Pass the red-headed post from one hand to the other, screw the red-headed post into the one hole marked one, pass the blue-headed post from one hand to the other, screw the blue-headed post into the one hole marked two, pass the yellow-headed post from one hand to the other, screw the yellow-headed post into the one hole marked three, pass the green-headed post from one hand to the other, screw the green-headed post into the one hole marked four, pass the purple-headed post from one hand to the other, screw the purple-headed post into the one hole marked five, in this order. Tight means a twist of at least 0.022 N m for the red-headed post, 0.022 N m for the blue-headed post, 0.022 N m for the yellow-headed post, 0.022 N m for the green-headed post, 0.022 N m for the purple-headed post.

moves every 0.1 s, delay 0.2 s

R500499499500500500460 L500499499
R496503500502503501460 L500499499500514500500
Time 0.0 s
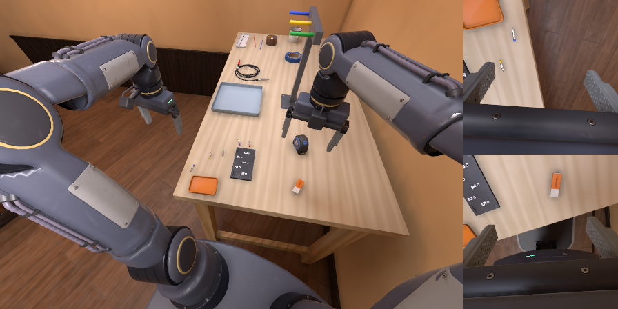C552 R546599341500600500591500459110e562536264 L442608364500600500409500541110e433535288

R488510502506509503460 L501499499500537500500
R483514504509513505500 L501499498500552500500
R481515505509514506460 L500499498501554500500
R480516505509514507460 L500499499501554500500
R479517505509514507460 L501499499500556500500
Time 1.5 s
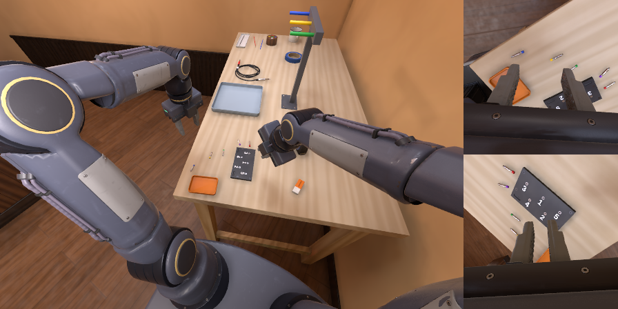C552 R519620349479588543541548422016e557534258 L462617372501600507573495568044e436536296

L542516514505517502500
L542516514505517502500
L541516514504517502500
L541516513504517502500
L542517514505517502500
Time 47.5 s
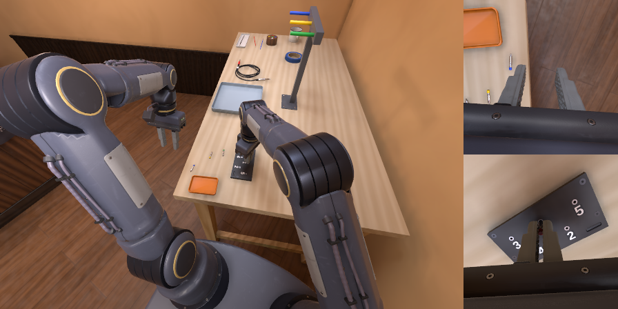C552 R512650363500600499432499427005e526560293 L443627360493596475404500528036e439537303

hold
hold
R500500498501500499500
hold
R500499499500500500500
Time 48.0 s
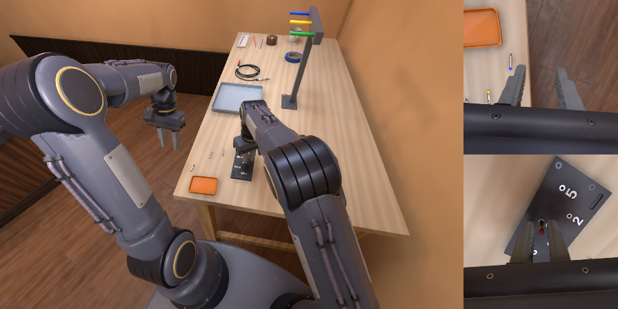C552 R512650363500600499409500458016e522561292 L443627360493596475404500528036e439537303

hold
hold
hold
R501499499500477500500
R501499499500454500500
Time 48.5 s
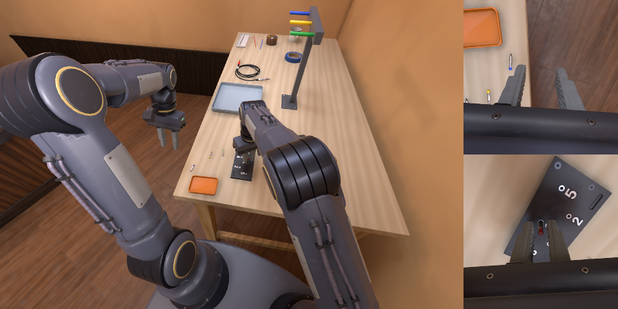C552 R512650363500600499409500459016e521561292 L443627360493596475404500528036e439537303

R501499499500446500500
R500499499500447500500
R500499499500446501500
R501499499500446501500
R501499499500447500500
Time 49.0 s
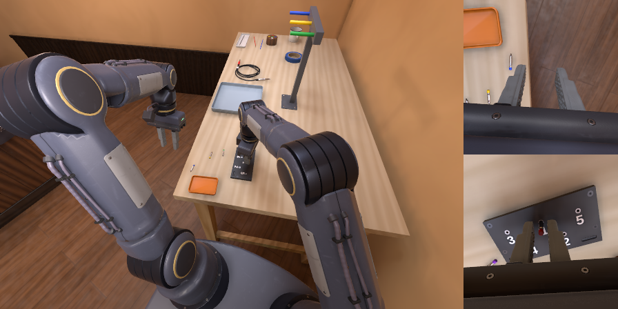C552 R511650363501600500471500404016e527560293 L443627360493596475404500528036e439537303

R500499499500446500500
R500499499500446500500
R500499499500445500500
R500499498500447500500
R500499498500447501500
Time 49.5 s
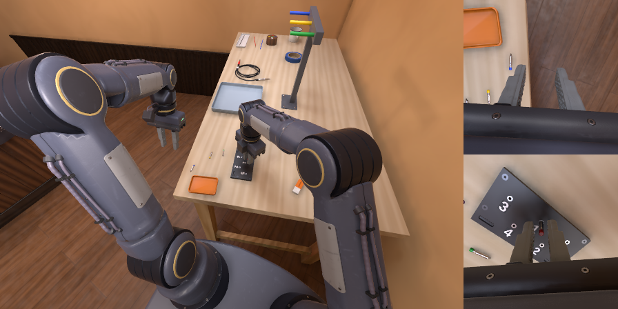C552 R512650363501600500566500424016e536560295 L443627360493596475404500528036e439537303

R501499499500447500500
R501500499500447500500
R500500499500446500500
R500499499500447500500
R500499499500446500500
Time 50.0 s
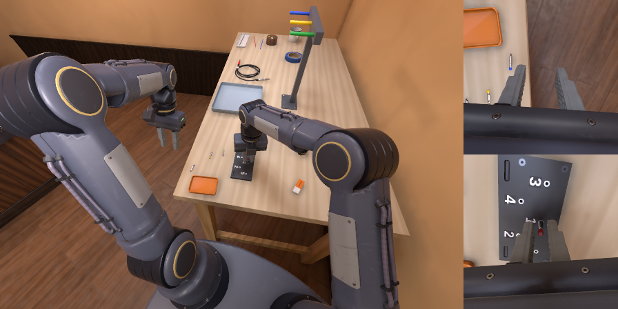C552 R512650363500600500599500515016e544561298 L442627360493596475404500528036e439537303

R501499499500447500500
R501499498500447500500
R500499498500448500500e515509507
R500500499500446500500
R501500499500446500500
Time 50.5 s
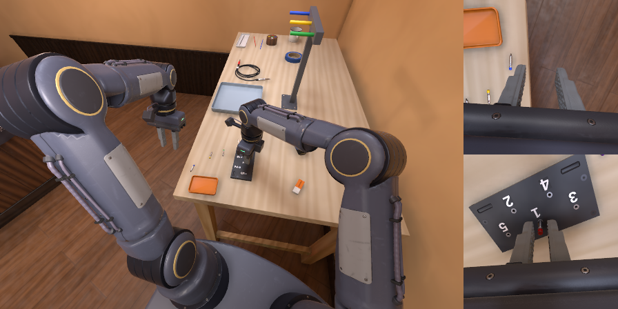C552 R512650363500600500540500592016e551564301 L442627360493596475404500528036e439537303

R500499499500446500500
R500499499500446500500
R501500499500447501500
R501500499500446501500
R501499499500446500500
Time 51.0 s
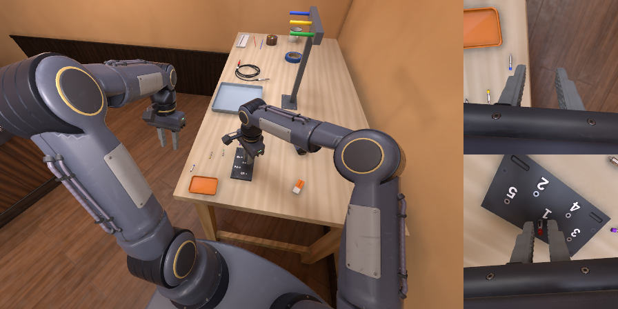C552 R511651363500600499443500582016e557569304 L442627360493596475404500528036e439537303

R500499499501446500500
R500499498500446500500
R500499498500450500500
R500499499500468500500
hold
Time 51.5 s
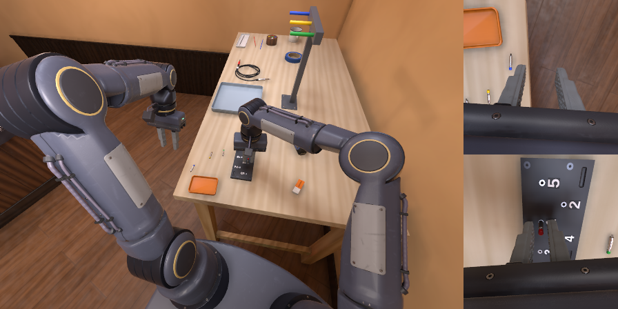C552 R511650363500600499400500496016e561573306 L442627360493596475404500528036e439537303

hold
R501499499500500500484
hold
hold
R500500499
hold
